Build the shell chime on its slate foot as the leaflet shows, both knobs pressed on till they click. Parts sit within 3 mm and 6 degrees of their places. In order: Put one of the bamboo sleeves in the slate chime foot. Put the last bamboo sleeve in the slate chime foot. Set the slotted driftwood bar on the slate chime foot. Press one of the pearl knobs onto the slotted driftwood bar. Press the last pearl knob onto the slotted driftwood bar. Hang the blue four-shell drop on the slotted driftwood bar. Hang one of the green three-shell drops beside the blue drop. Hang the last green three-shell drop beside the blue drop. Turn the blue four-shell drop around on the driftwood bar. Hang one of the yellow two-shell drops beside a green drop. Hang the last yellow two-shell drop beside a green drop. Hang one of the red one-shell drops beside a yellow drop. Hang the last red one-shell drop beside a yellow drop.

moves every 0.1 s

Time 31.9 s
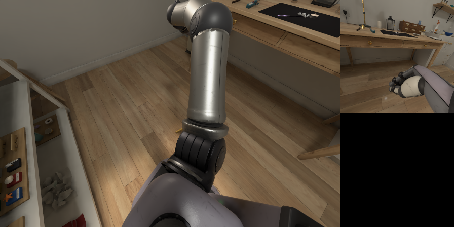C558 R533575420508579561599500488000t513535605i520542605m506542606r491535551e523527323 E445558

R500526499e500528500
R500526499e500528500
R500527499e500529501
R500528499e500529501
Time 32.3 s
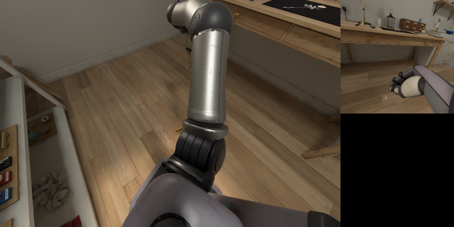C558 R534574420508579561599500488000t513535605i520542605m506542606r491535551e523527323 E445558

R500527500e500529501
R500527500e500528501
R499525499e500527501
R499523499e501526500
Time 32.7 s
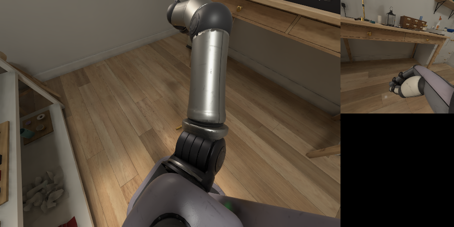C558 R534575420508579561599500488000t513535605i520542605m506542606r491535551e523527324 E445558

R500519499e500525499
R500513499e500520499
hold
hold
